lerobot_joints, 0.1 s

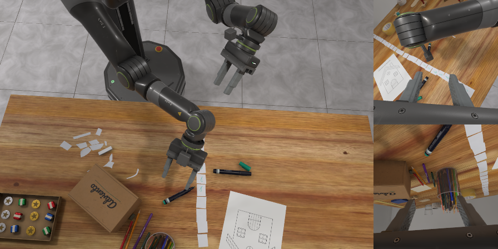R joints 60 10 45 -34 -89 -110, 755 -359 181, 27 -69 -67, 93 36 0, 70. L joints 65 -4 70 46 -98 109, 656 -84 319, 15 -73 -67, -90 18 -39, 45. Torso joints 669. Camera 894 -454 1070, -27 25 -93, 66 75 1
{"right_j1.pos": 60.5, "right_j2.pos": 9.9, "right_j3.pos": 45.1, "right_j4.pos": -33.8, "right_j5.pos": -89.0, "right_j6.pos": -109.9, "right_grip.pos": 64, "left_j1.pos": 65.2, "left_j2.pos": -4.5, "left_j3.pos": 69.7, "left_j4.pos": 46.2, "left_j5.pos": -97.7, "left_j6.pos": 108.9, "left_grip.pos": 41, "t1.pos": 669.1}

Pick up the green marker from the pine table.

{"right_j1.pos": 60.7, "right_j2.pos": 10.0, "right_j3.pos": 45.5, "right_j4.pos": -33.7, "right_j5.pos": -89.5, "right_j6.pos": -110.3, "right_grip.pos": 64, "left_j1.pos": 65.7, "left_j2.pos": -4.3, "left_j3.pos": 69.8, "left_j4.pos": 46.4, "left_j5.pos": -98.0, "left_j6.pos": 109.4, "left_grip.pos": 41, "t1.pos": 645.6}
